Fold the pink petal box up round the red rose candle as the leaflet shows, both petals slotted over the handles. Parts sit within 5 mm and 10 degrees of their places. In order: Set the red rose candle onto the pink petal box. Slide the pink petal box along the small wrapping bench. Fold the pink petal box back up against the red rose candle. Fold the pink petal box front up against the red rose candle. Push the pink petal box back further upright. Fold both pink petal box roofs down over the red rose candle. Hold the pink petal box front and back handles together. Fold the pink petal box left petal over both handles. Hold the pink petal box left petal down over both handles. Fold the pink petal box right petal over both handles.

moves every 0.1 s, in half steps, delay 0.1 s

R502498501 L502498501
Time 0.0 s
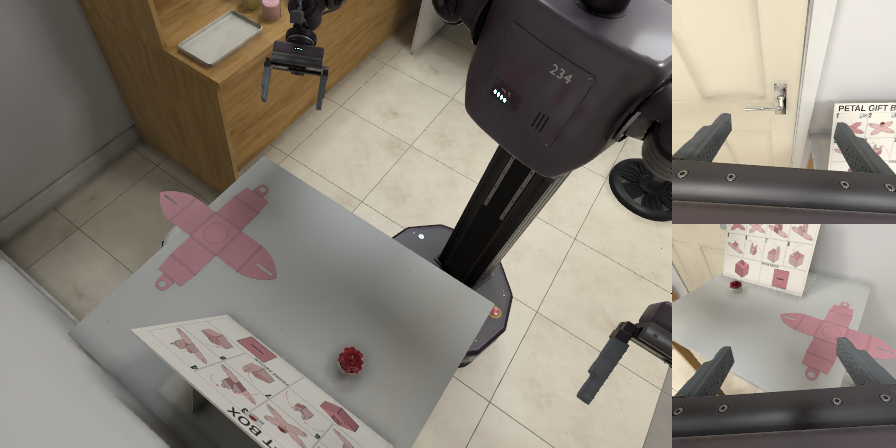C558 R485679435488542410401495510110e525579499 L581620261443542430425507565110e695596320

B500497501
L504500502 B501489505
R501500503 B503477511
B505466516
B506458520
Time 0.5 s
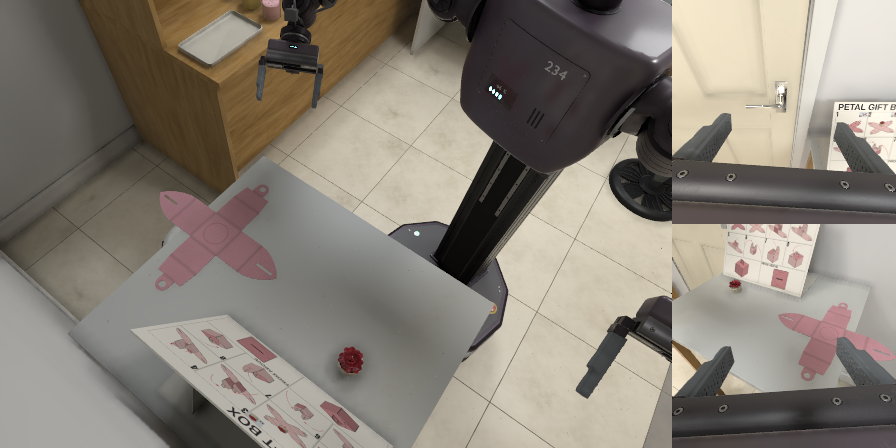C558 R479679437491542410400494507110e516580503 L581621265445542428423506563110e691596329

B507451523
B508446525
B509443526
B508444527
B508446526
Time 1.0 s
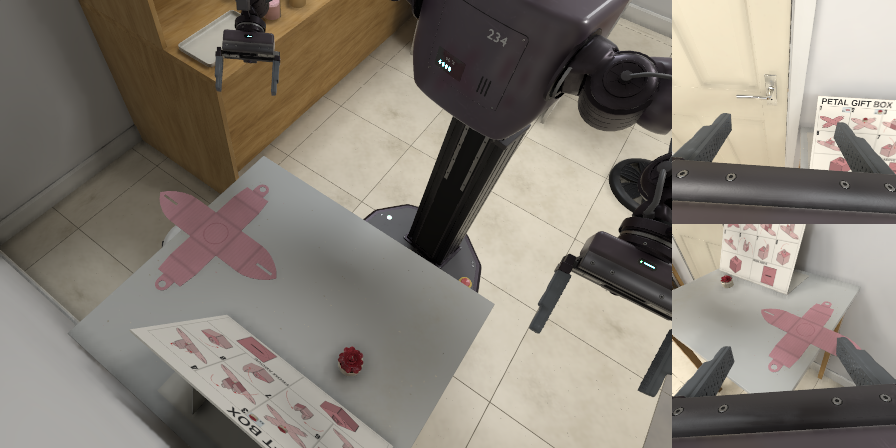C558 R454679445500542409400495498110e486579513 L572620284452542423417507555110e677596358

B507450524
B506456520
B505465517
B504474512
B502485507
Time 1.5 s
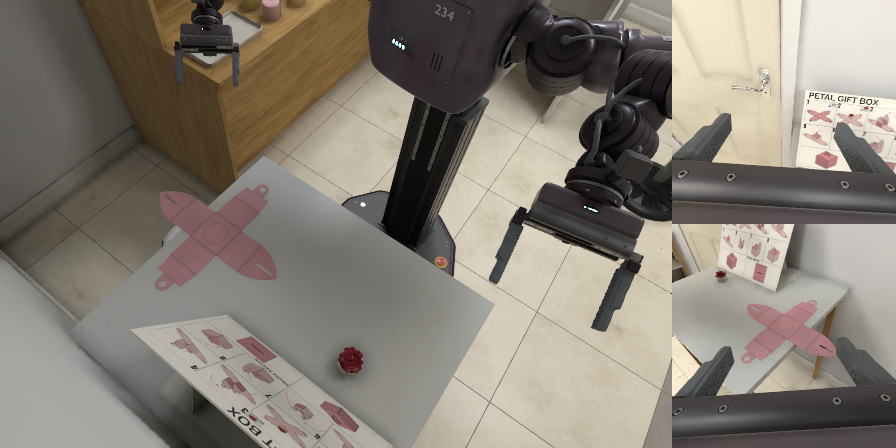C558 R436680449507542409401495490110e463579519 L564620298458542420413507549110e665596378

hold
hold
hold
hold
hold
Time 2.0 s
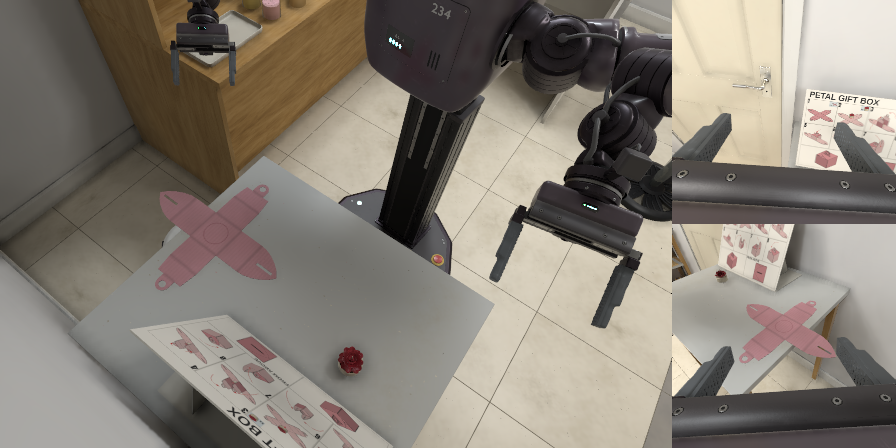C558 R436679449507542410401495490110e461579519 L566620297458542420413507549110e664596379

hold
hold
hold
hold
R502502496502502501500 L501508503
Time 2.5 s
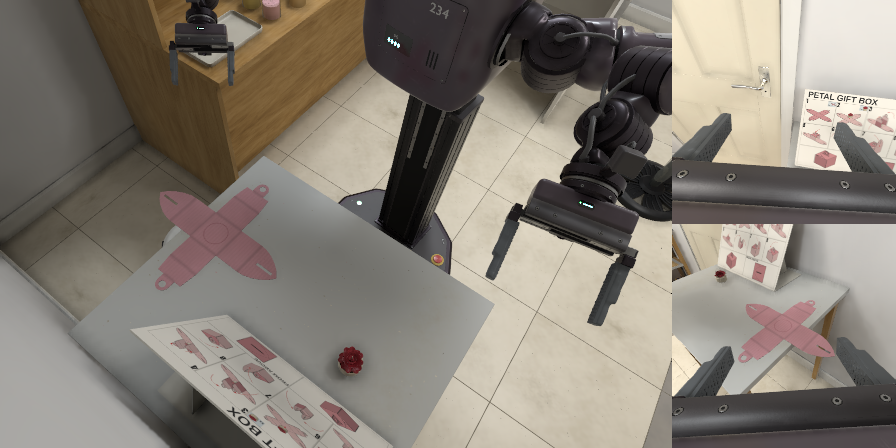C558 R435679449507542410401495490110e461579519 L565620298459542420413507549110e664596379

R498508488503506499500 L496516505
R494516478505512498500 L488532508503502499500
R489524468510520497495 L482548512505504498495
R486530455513526494500 L476566516505504498500
R484536448516530493500 L470580520505504498500
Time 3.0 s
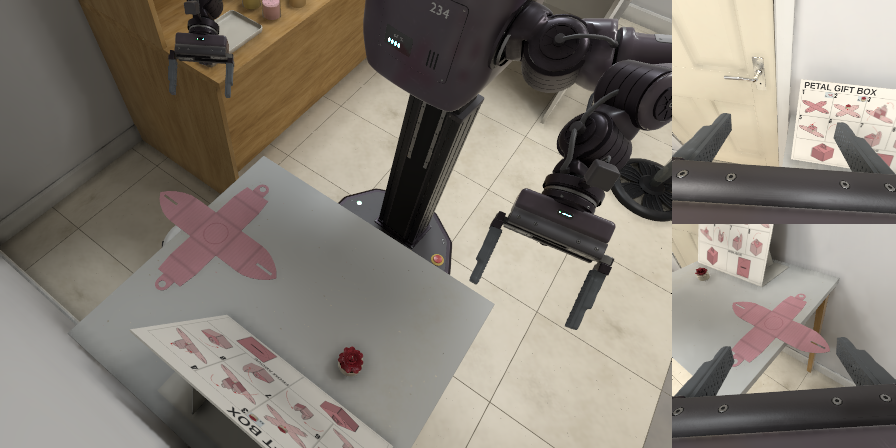C558 R432685441495548413400498504110e460581519 L561632300457545422414507551110e663596375

R483542446516532493500 L467588523507504499500
R481544445517532494500 L467590523507504499493
R483542446517532496491 L466592525507504499500
R484538448515532495500 L466592525507504499500
R487532458513528494500 L465592522507506499500
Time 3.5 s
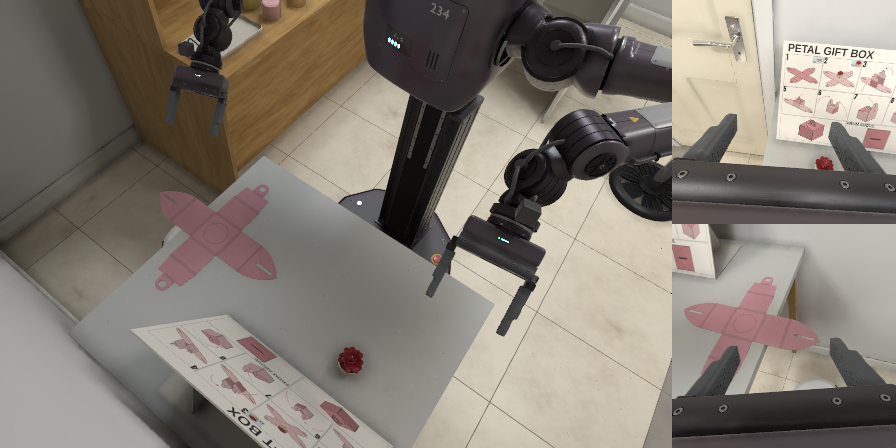C558 R427697425474562426406501534096e455593521 L550657306456551426416505554098e657604362

R489524468512522496500 L465592522507506499494
R494516478509514499500 L466592525506504496500
R496508488504508500500 L466590525506504496500
L466592525507506499500
L466592525507506499493
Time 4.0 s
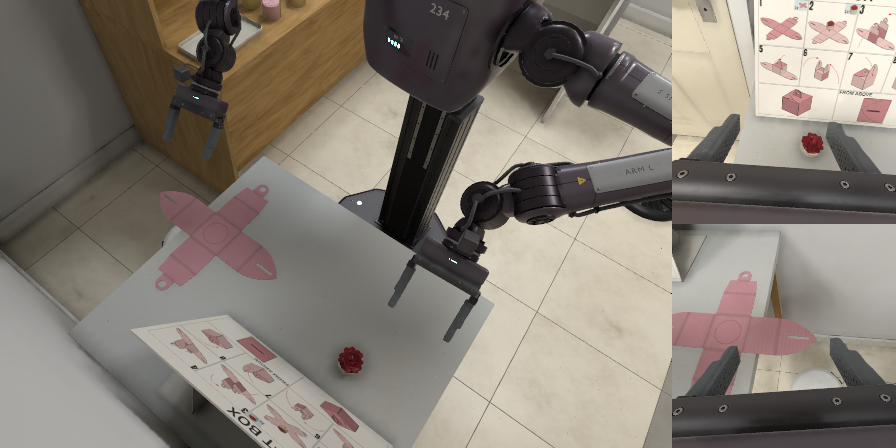C558 R425701420466567434411500546096e453604523 L540683312454557432419503558092e650620352

L467590523507504499500
L467590523507506499500
R502500501 L467588523507506499500
L468582521505504498495
L473568519504504500500e465552495
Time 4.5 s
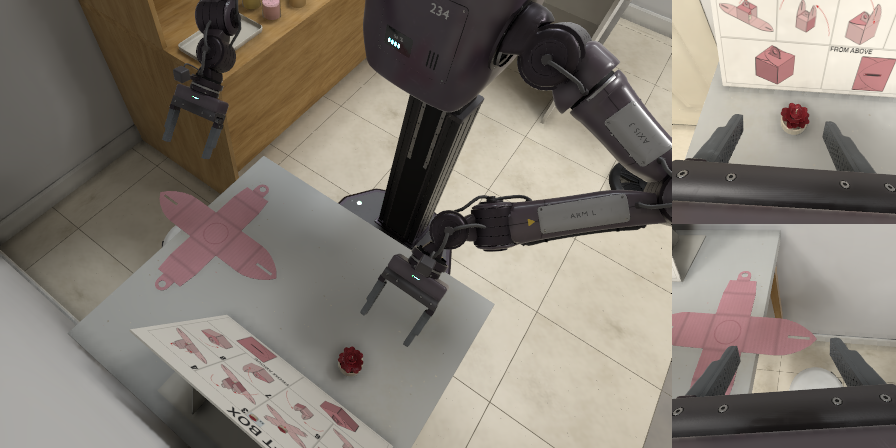C558 R425701419466567434411500545096e453604523 L530708318452563438421501562080e641641349

L481554516504504500500e473538498
L487536510e481526499
L495522507e487516499
L499506502500500500500e494508500
L501502503
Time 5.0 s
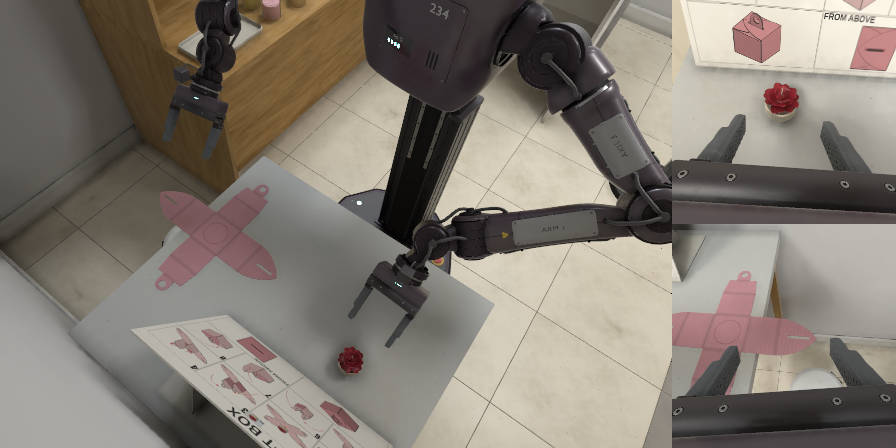C558 R425701420466567434411500545096e453604523 L527718321451564440422500563080e637647349

hold
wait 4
R503496503 L504496502
hold
hold
hold
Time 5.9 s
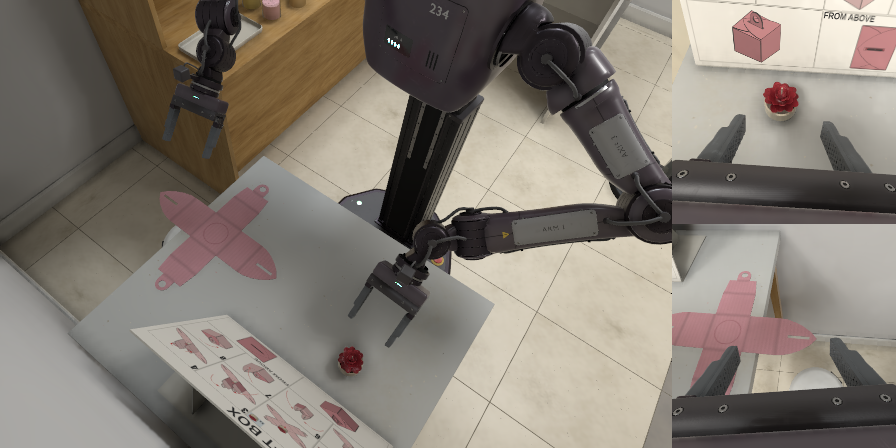C558 R425701420466567434411500546096e453604523 L527717321451564441423500563080e637647349

L498506495
L493514486
L485522474
L478530465500500500496
L476534462
